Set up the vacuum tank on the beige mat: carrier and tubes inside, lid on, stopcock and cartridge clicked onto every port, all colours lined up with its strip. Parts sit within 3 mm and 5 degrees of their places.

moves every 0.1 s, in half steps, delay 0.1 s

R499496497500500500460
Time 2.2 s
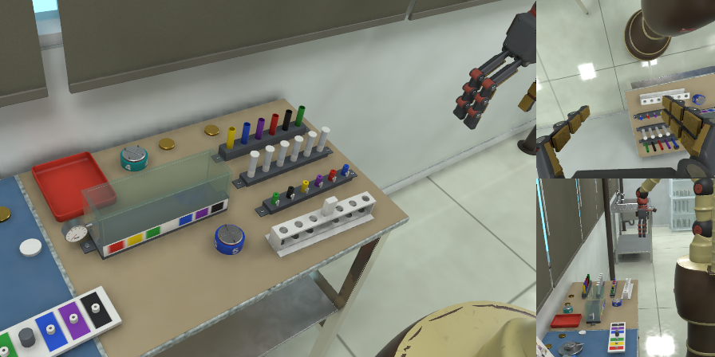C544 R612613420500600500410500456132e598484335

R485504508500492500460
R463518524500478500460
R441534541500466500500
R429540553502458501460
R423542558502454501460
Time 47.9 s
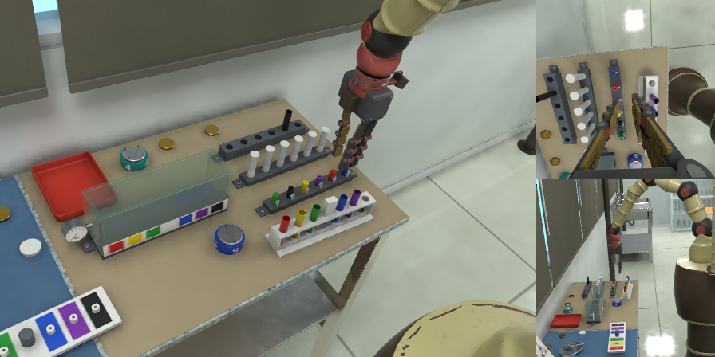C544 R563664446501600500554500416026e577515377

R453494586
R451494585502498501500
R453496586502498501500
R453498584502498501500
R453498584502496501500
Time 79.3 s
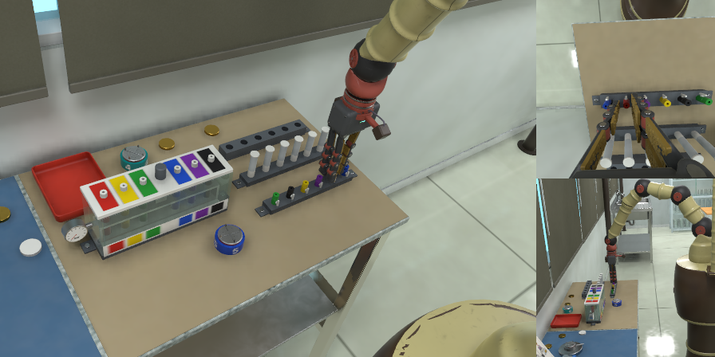C544 R565683453500600500418500442022e576530390

hold
hold
hold
R501474498
R499452496500500500496
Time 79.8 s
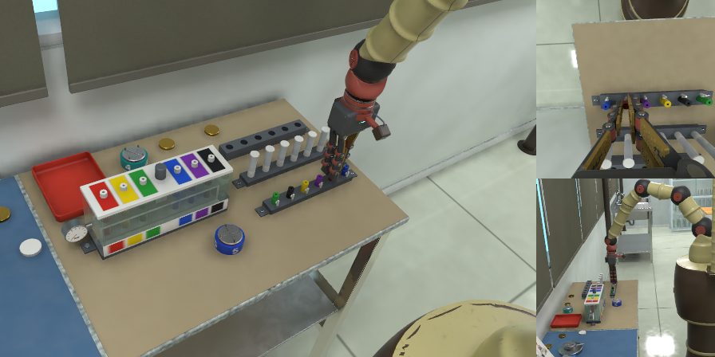C544 R565683453500600500418500442010e576530390

R494432494
R485424489
R462420482
R439426468
R421444459
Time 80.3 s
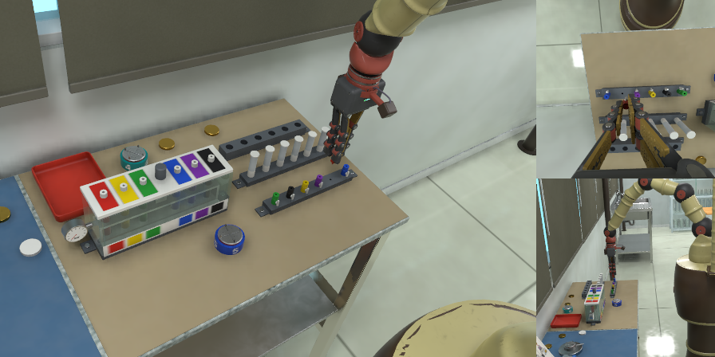C544 R561667451500600501418500442010e575519382

R410460453
R405472450
R402476451
R403478449
R404476452
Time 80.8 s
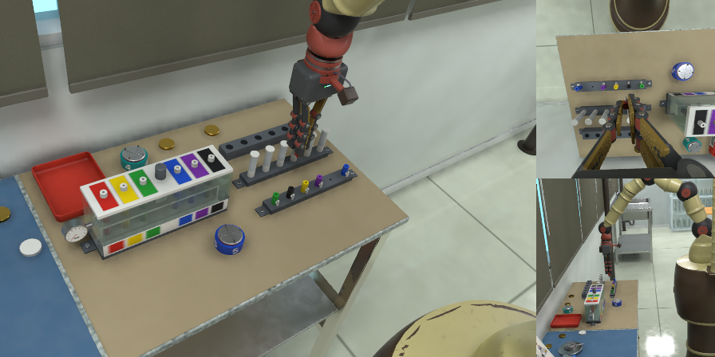C544 R537657439501600500418501442010e564511371

R404474452
R404476452
R404476452
R406476452
R407476450
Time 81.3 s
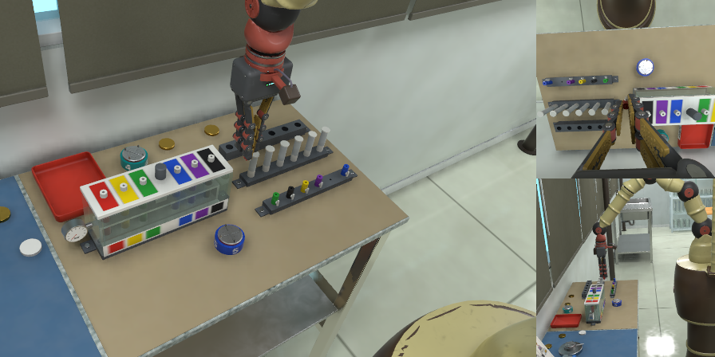C544 R510651426501600500418501442010e553509363

R407478450
R406476452
R406476452
R406476452
R407476450
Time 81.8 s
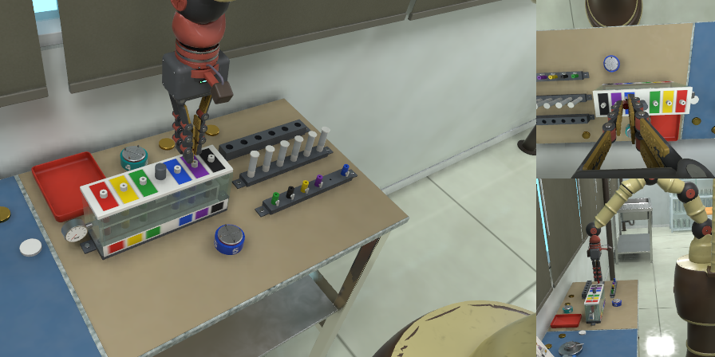C544 R484645413501600500418501442010e541509355

R407478450
R406482452
R417498456
R432514464
R459530477
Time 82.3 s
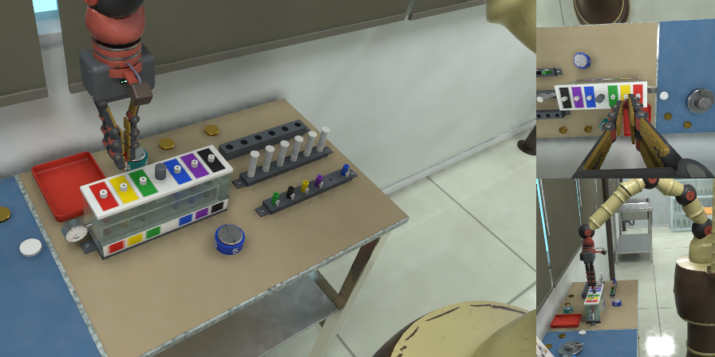C544 R459642401501600500418501442010e529513349

R482536490
R499524497
hold
hold
hold
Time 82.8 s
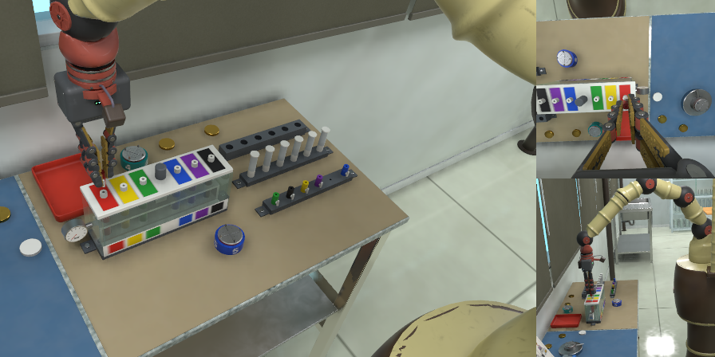C544 R453649398500600500418500442010e524518349

hold
hold
hold
R504496499
hold
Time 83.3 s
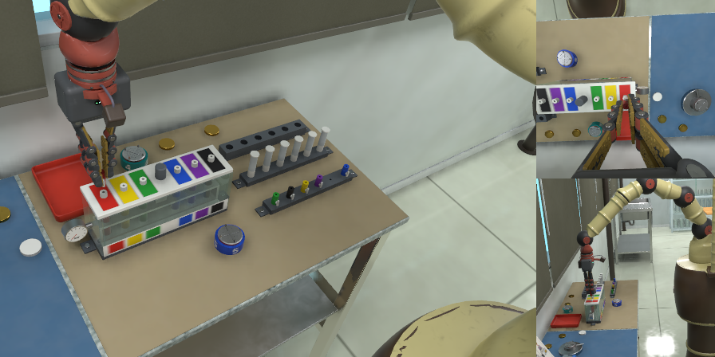C544 R453649398500600500418500442010e524518349

hold
hold
R504508501500462500500
R504520501498432499500
R504524501498448499500
R502518501
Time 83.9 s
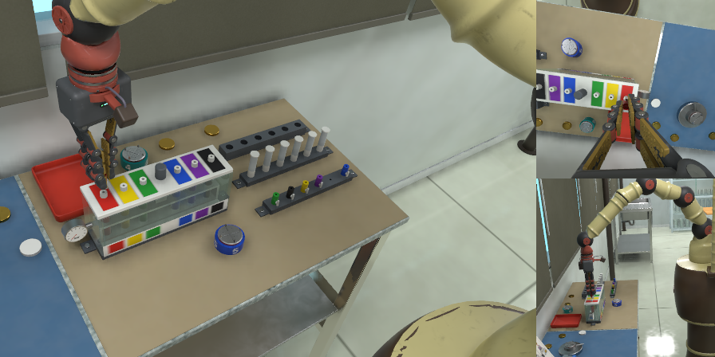C544 R453651398501600499435500424010e524520350

R503520499
R505524497
R505522497
R505518497
R505506497498500499500
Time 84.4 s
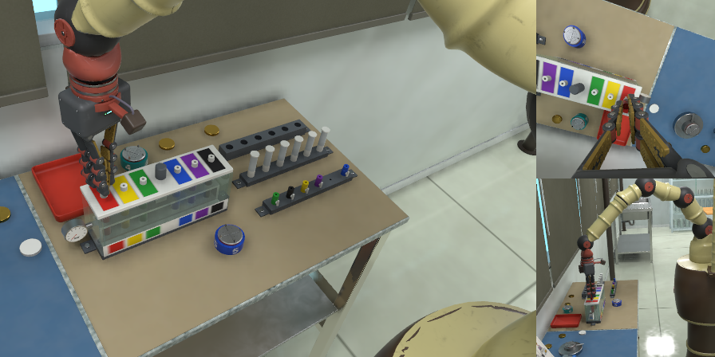C544 R453654398500600500442500419010e522522351

R503492497
R503490497
hold
R505490497
hold
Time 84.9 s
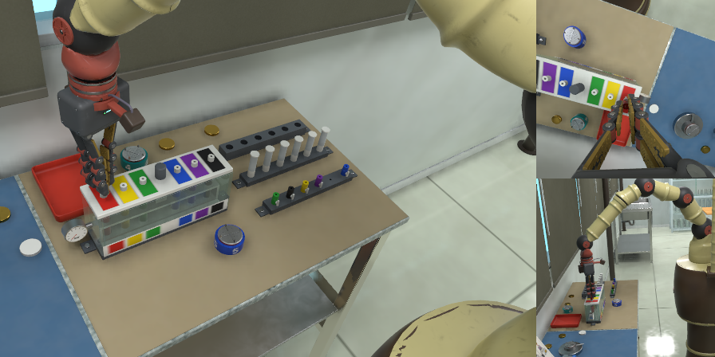C544 R453654398501600499442500419010e523521351

hold
hold
R500500500500500500510
R500502500500500500511
hold
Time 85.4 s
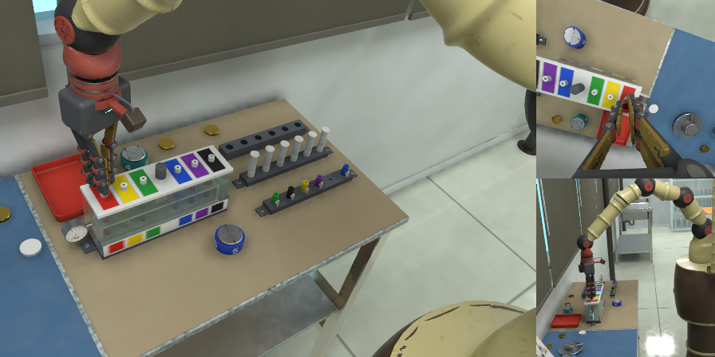C544 R453654398500600499442499419010e523521351

R503498499
hold
hold
hold
hold
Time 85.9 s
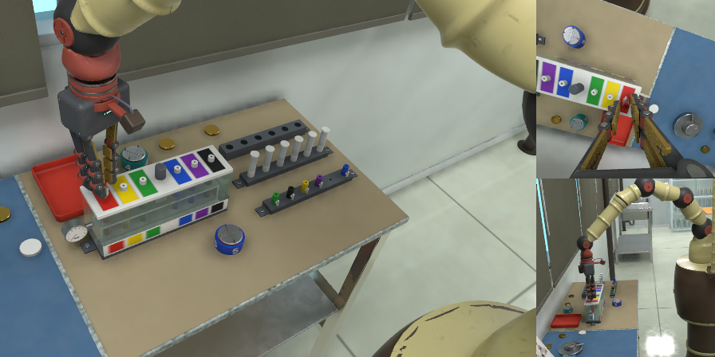C544 R453655398500600499442499419021e522521351

hold
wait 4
R503470497
R506446500
R517442505
R538460512500500500503
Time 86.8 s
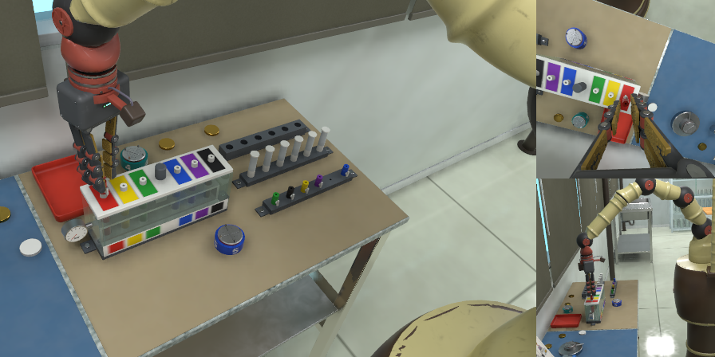C544 R453649398500600499442499419021e524518350

R563482526500504500500
R584498539500510500500
R596512542501512498500
R600516543501512498500
R602520544501510498500
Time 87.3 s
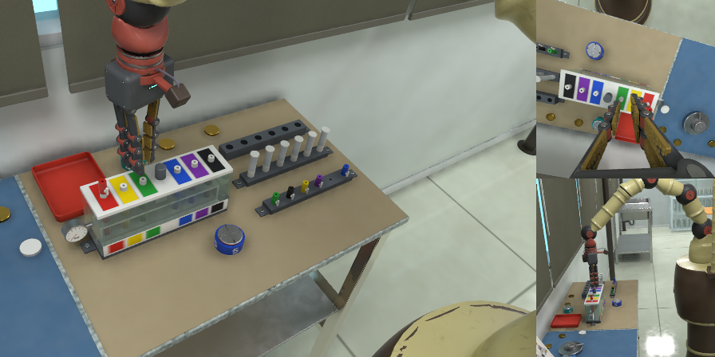C544 R470646406500600499437499422022e534512352

R602520544500510500500
R600520541500510500500
R600520543501510498500
R602520544503510499500
R602520544503510499500
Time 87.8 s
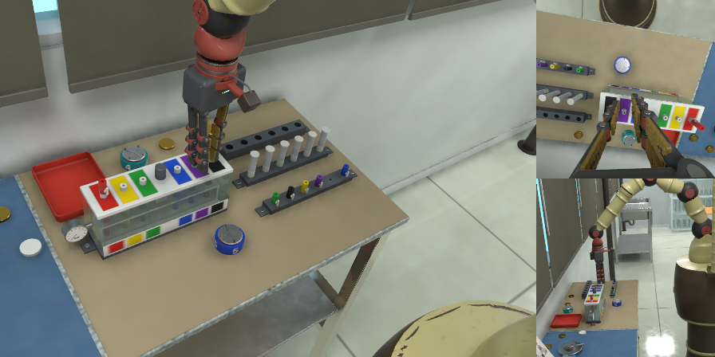C544 R497652418500600499430499428024e546511360

R602518544501510498500
R602520542501510498500
R600522543503510499500
R600522543503510499500
R600524541501510498500
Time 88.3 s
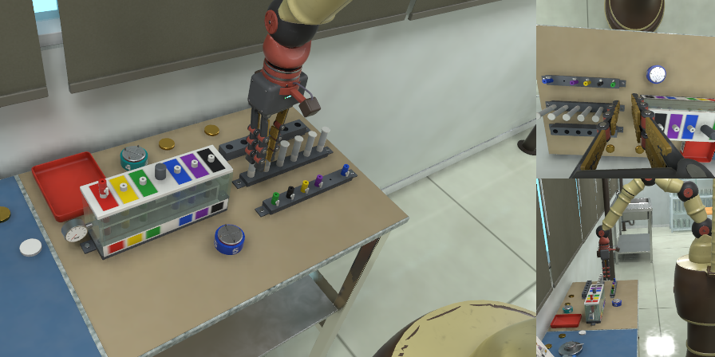C544 R523658430500600500424499435024e558512367

R596530540501510498500
R585546537503510499500
R568560529503508499500
R543560517
R519550506
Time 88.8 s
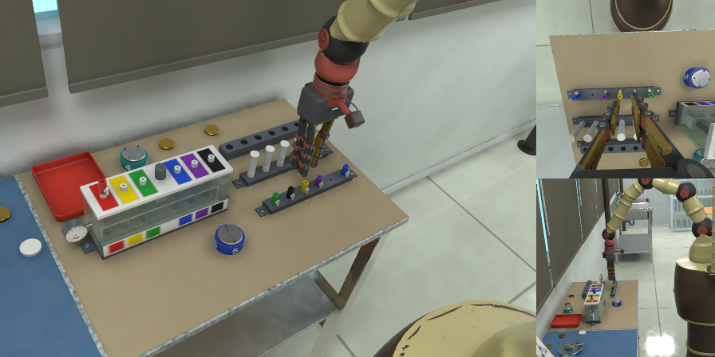C544 R547670440500600500418500442024e567518378

R504526499
hold
hold
Re495504515
R500498500
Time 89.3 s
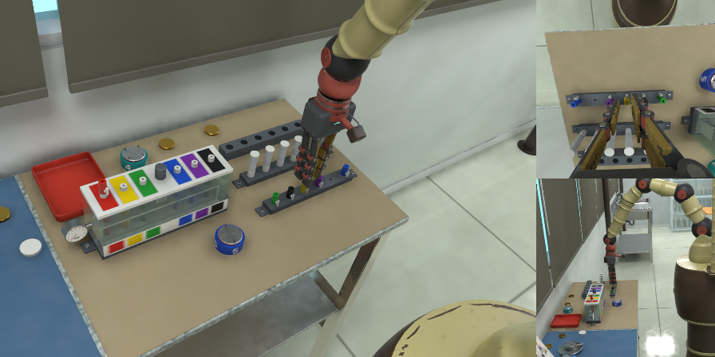C544 R549677441500600500418500442024e568523381

hold
R501500498
R501510498
R501520498
R500524500
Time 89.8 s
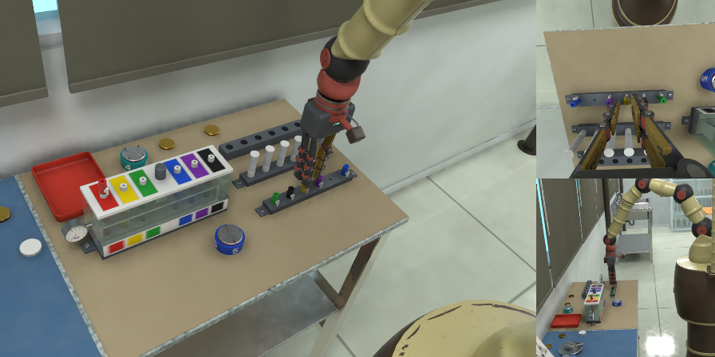C544 R549678441501600500418501442024e567523382

R499520502499500502483
R500512500
R501504498
hold
hold
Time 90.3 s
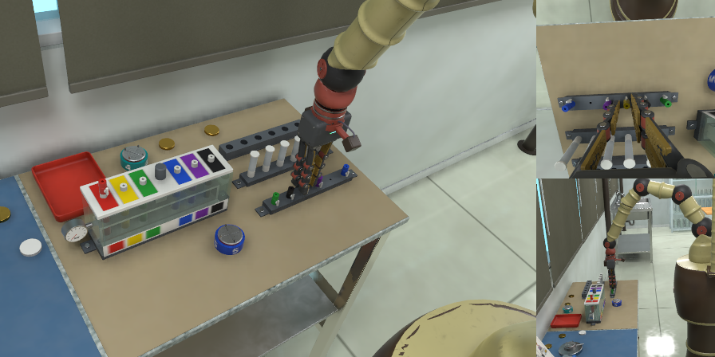C544 R548683441500600500418500442022e567527385

hold
hold
hold
hold
R503476499500500500492
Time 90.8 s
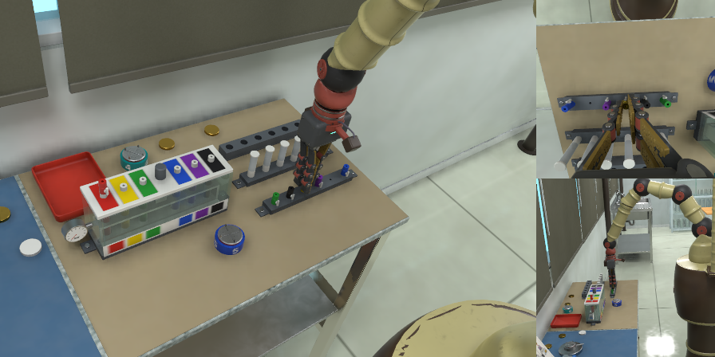C544 R548683441500600500418500442010e567527385

R503452499
R499432497
R492424493
R473418485
R453418477
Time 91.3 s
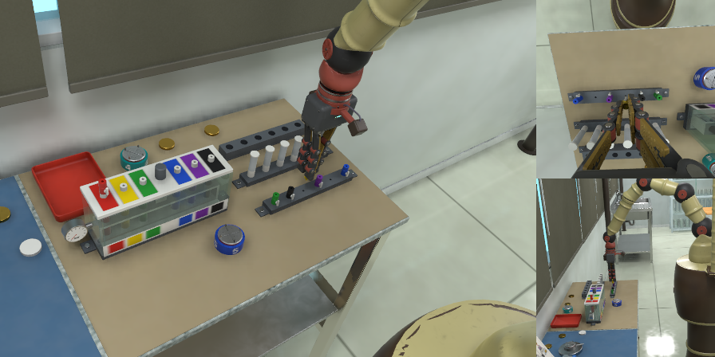C544 R548671441500600500418500442010e568519379

R430430470
R415448463
R406466458
R404474458
R405478456
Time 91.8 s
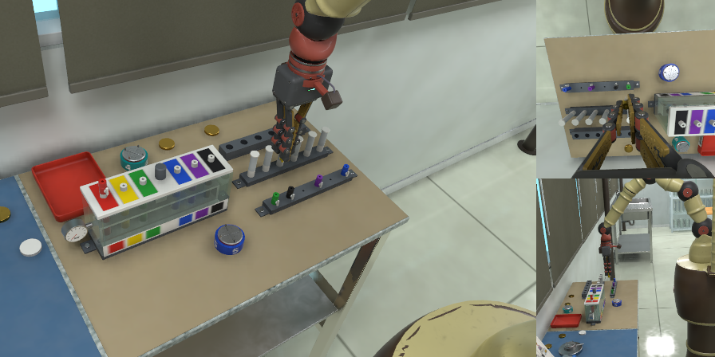C544 R529655433501600500418500442009e561510368

R407476457
R407476457
R406476458
R406476458
R406476458
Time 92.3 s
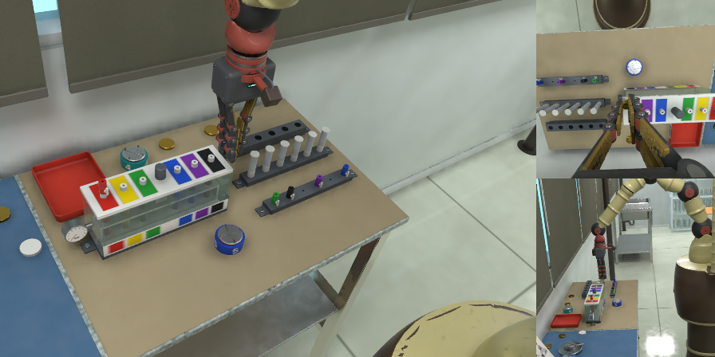C544 R503650421501600500418500442009e549509360

R407476457
R407476457
R407478457
R408480459
R416492461
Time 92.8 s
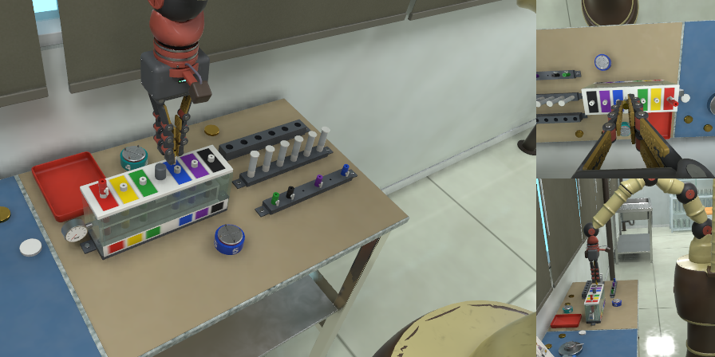C544 R477644410501600500418500442009e538510354

R429508466
R456524478
R482530490
R497520497
R503504499502500501500
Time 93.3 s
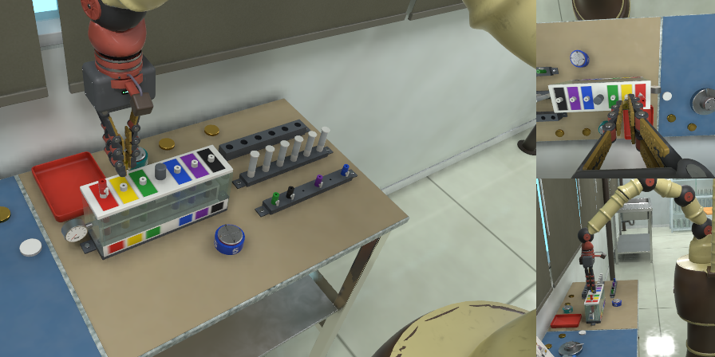C544 R461648403500600499418500442009e528516352

R504496499
hold
R503498499
R503508499
R503516497
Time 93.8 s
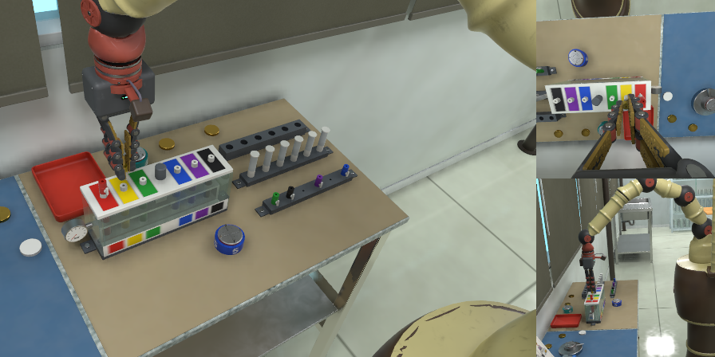C544 R461649403500600500418500442009e528516352

R503518497
R503518499
R503522499
R504524499
R505522497
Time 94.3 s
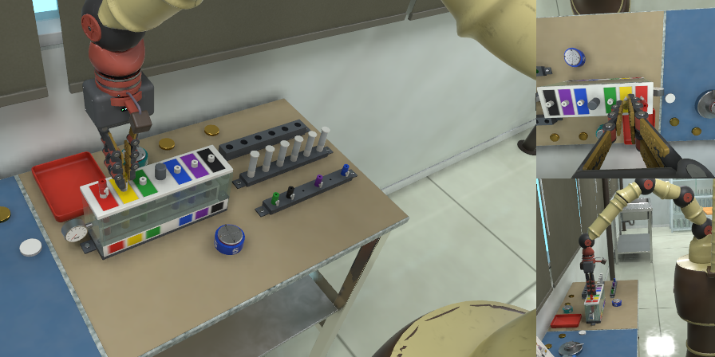C544 R461654403500600500418500442009e526519353

R505518497
R504506499
R504492499
R504490499
hold
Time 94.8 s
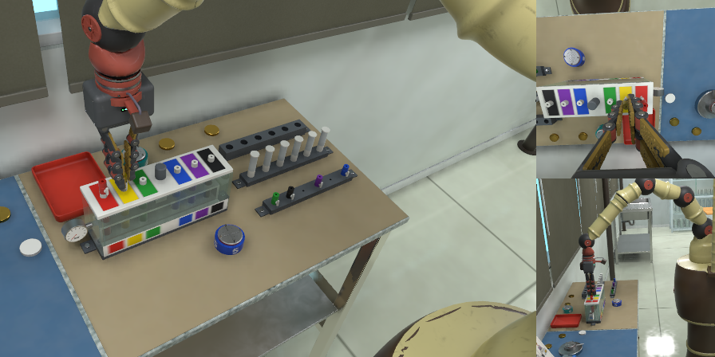C544 R461654403500600500418500442009e526520353

hold
hold
hold
hold
R501498498500502500510
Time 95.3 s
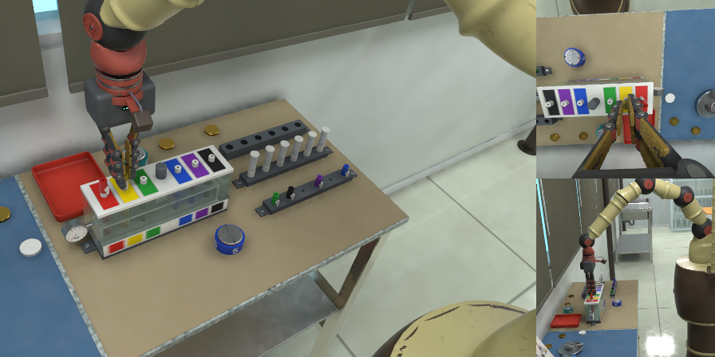C544 R461654403500600500418500442009e527519353

R501500496500502500511
R501500496
hold
hold
hold
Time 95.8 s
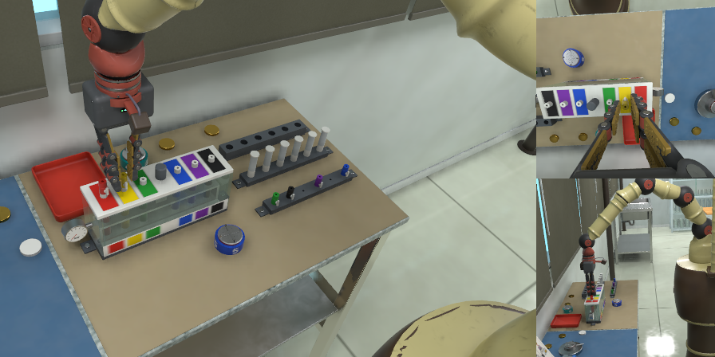C544 R460654403500600500418500443021e526519353

hold
R504472499
R506448500500500500504
R519446506
R538468512
R562488523
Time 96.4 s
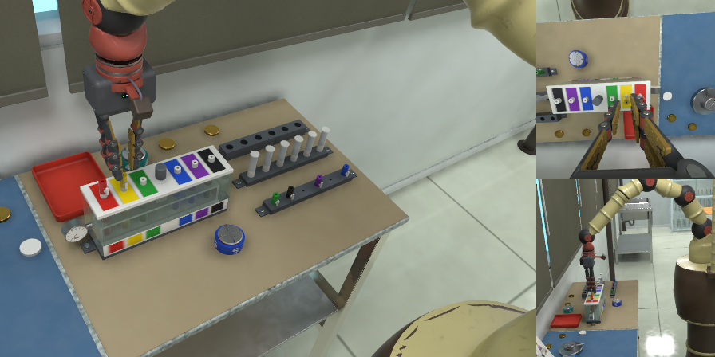C544 R462647403500600500418500443021e530515351

R585504530
R598514536
R602518536
R602520536
R602520536
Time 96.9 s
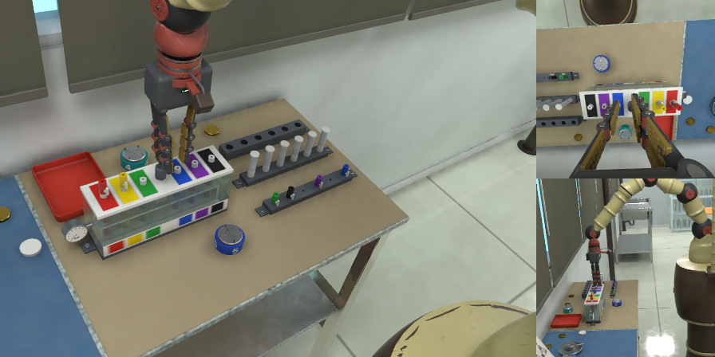C544 R483649411500600500418500443025e540510355

R602520536501498498500
R601520538
R602520536
R600522535
R596532534
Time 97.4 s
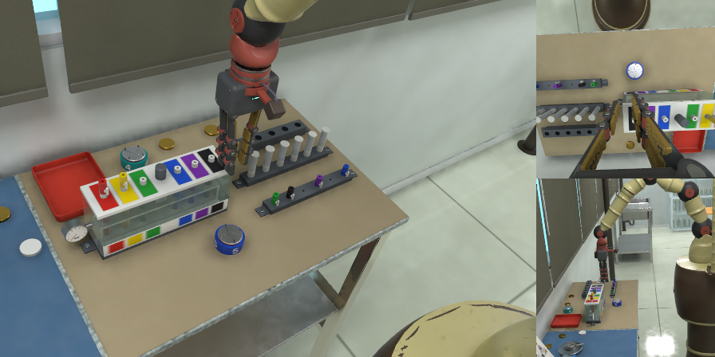C544 R510655421500600500418500442025e552510362

R591544532
R571562526
R551576518
R529572509
R511552504
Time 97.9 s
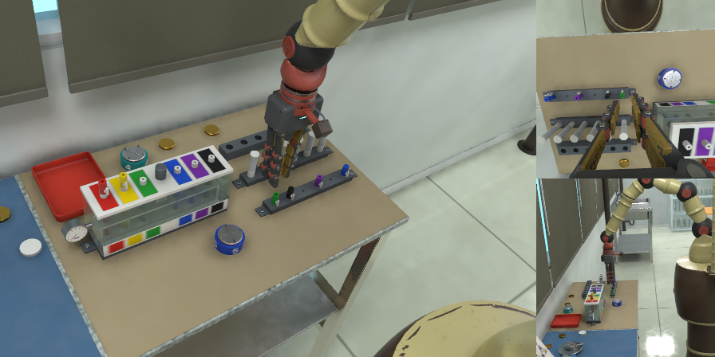C544 R531670429500600499418500442025e559517373

R505526497502500501500
hold
R501496498
hold
hold
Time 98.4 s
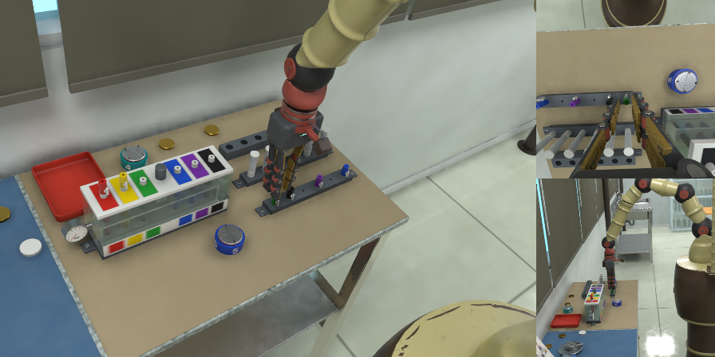C544 R532677429500600500418500442025e558521376

R502498501
R502498501
R502498501
hold
hold
R502508501
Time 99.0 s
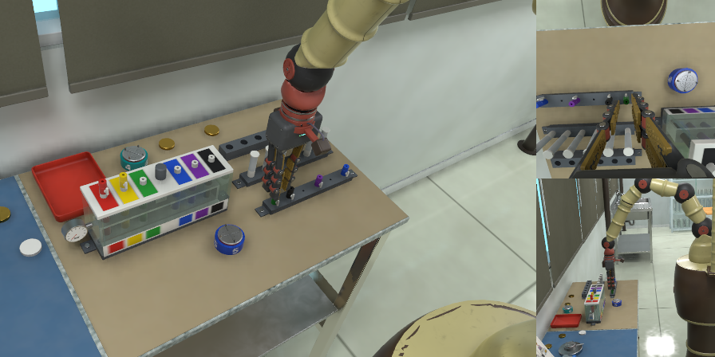C544 R532678430500600500418500442024e558522376

R502520501
R503524499
R503518499500500500483
R503510499
R503504499
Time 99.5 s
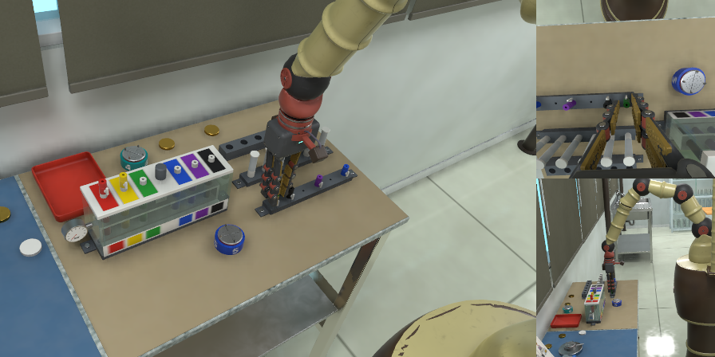C544 R532683430500600500418500442024e557525378

R503500499
hold
hold
hold
hold
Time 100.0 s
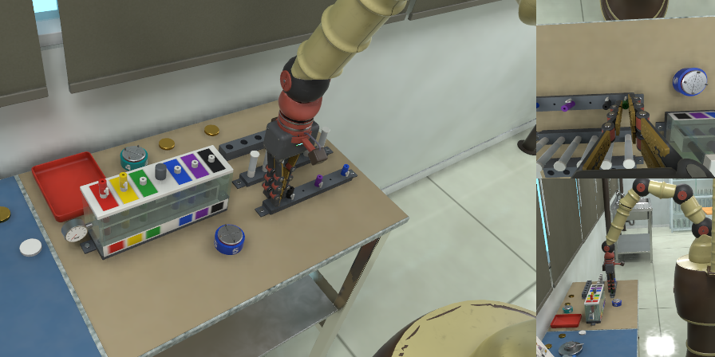C544 R532683430500600500418500442012e556526379

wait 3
R503496499
hold
R503496497
hold
R503496499
R503492499
R503476499
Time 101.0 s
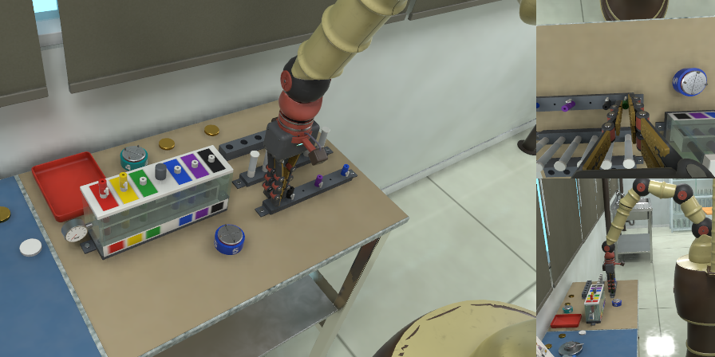C544 R532683430500600500418500442012e557526378

R503454499
R503436499
R499422497
R487412494
R472408489
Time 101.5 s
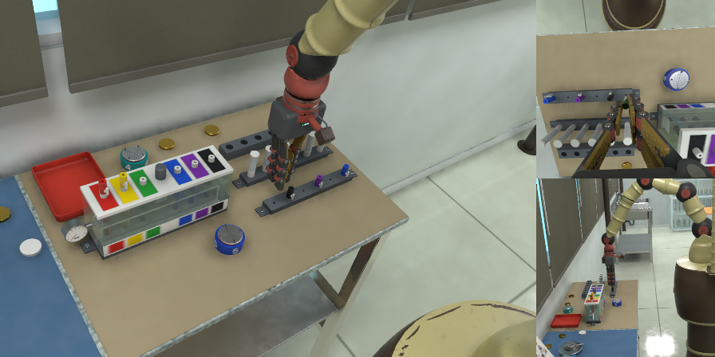C544 R532669429500600500418500442012e559517373

R449416482
R428432476
R413454469
R408468467
R406476467
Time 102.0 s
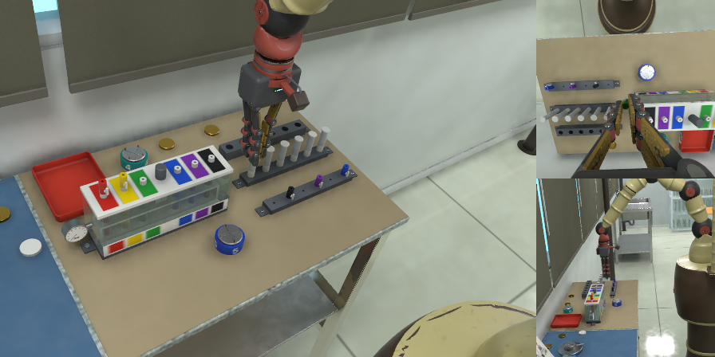C544 R514651424501600500418501442012e555508362

R406476467
R406476465
R406476467
R406478467
R406480467
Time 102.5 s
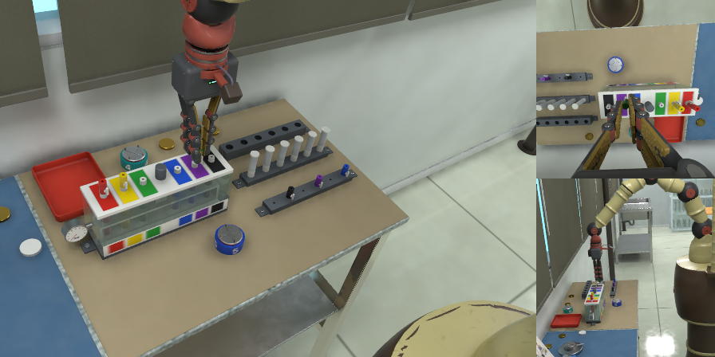C544 R488646415501600500418501442012e544509356

R413490469
R427502473
R453516483
R478524491
R497518495
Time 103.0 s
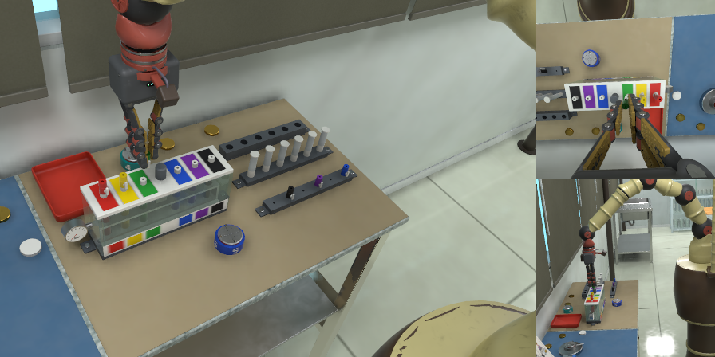C544 R469647409501600500418501442012e533514354

hold
hold
R503496499
R502500501500494500500
R501508498499458496500
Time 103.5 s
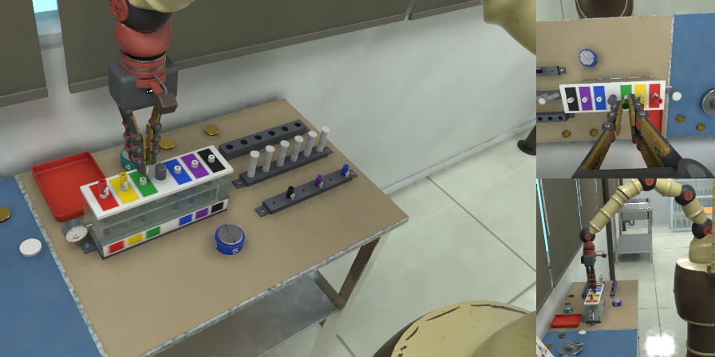C544 R468649408500600500419500442012e532515354

R499516496498426493500
R499518497498444493500
R501516498501478498500
R505522497
R508526496
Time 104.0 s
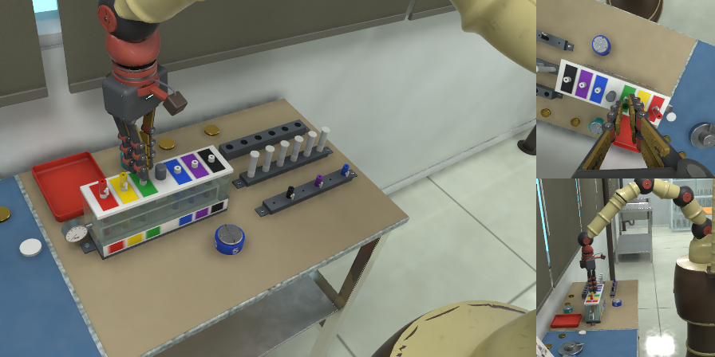C544 R467653408504600500446502416012e529519356

R505520497
R503514497
R503502499
R503488499
R503486499
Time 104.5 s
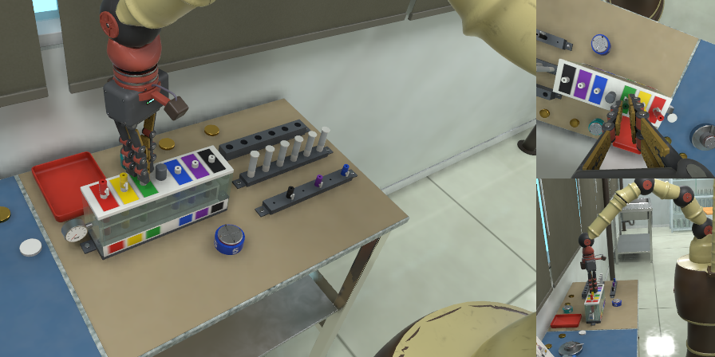C544 R468655408504600500446502416011e528520356

hold
R505488497
hold
hold
hold
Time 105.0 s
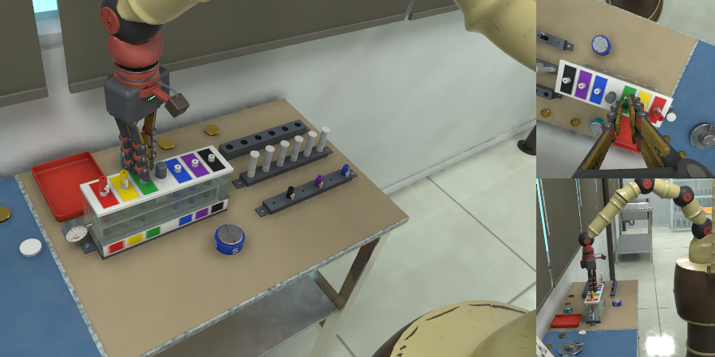C544 R468653408504600500446502416012e529519355

R501500498500500500510
R501504496500500500509
hold
hold
hold
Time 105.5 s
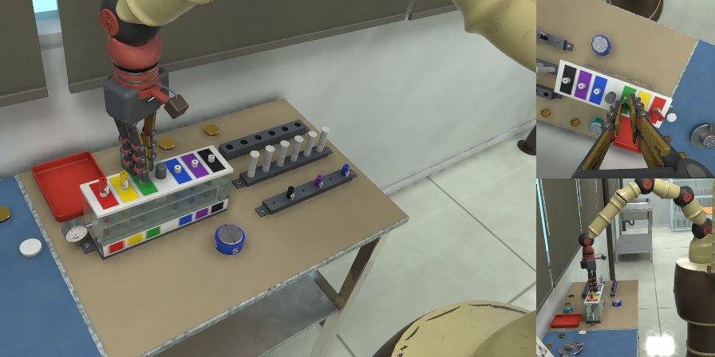C544 R468654408504600500446502416016e529519355

hold
hold
R504496499
hold
hold
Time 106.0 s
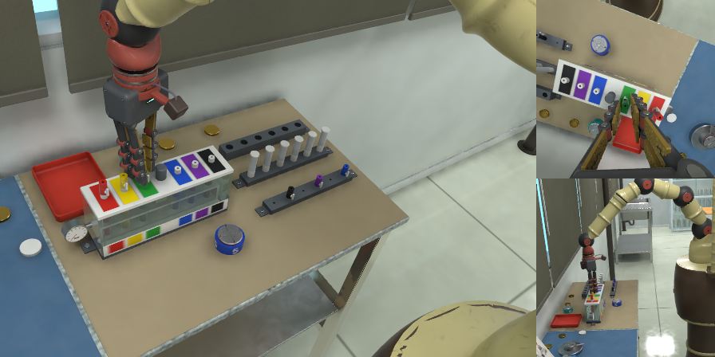C544 R468654408504600500446502416021e529519356

hold
R503472499
R504448499500500500503
R517448505
R538470514
R561490527500506500500
